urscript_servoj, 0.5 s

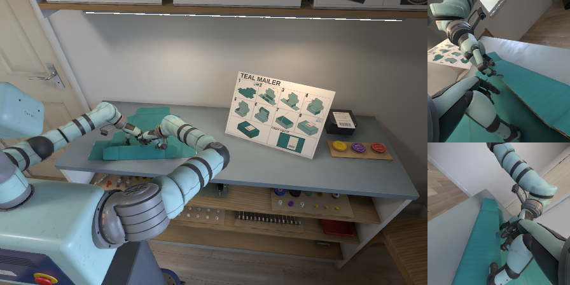R joints 66 42 -69 80 121 -47 -36, 527 -42 37, 4 20 -98, 19 96 21, 33, tips 7 7 91, 13 69 91, 5 37 62. L joints 63 20 -42 53 107 -82 -38, 564 29 13, 0 -2 -100, -3 100 -2, 52, tips 15 6 103, 15 -80 106, 5 -37 63. Torso joints 279. Base. Camera -190 -430 820, 70 9 -71, 12 -99 -1
servoj([1.1479, 0.7369, -1.1980, 1.3895, 2.1139, -0.8119, -0.6365]) # right
rq_move(150) # right
set_thumb([0.007, 0.007, 0.091]) # right
set_index([0.013, 0.069, 0.091]) # right
set_middle([0.005, 0.037, 0.062]) # right
servoj([1.0937, 0.3553, -0.7376, 0.9257, 1.8743, -1.4266, -0.6551]) # left
rq_move(90) # left
set_thumb([0.015, 0.006, 0.103]) # left
set_index([0.015, -0.080, 0.106]) # left
set_middle([0.005, -0.037, 0.063]) # left
set_torso([0.279])
set_base([0.000, 0.000, 0.0000])

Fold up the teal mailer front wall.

servoj([1.1454, 0.7425, -1.2046, 1.4019, 2.1012, -0.7951, -0.6178]) # right
rq_move(152) # right
set_thumb([0.015, 0.005, 0.088]) # right
set_middle([0.005, 0.036, 0.062]) # right
servoj([1.0960, 0.3476, -0.7423, 0.9064, 1.8682, -1.4274, -0.6656]) # left
rq_move(102) # left
set_thumb([0.013, 0.006, 0.103]) # left
set_index([0.014, -0.074, 0.107]) # left
set_middle([0.005, -0.036, 0.062]) # left
set_base([0.000, 0.000, 0.0002])
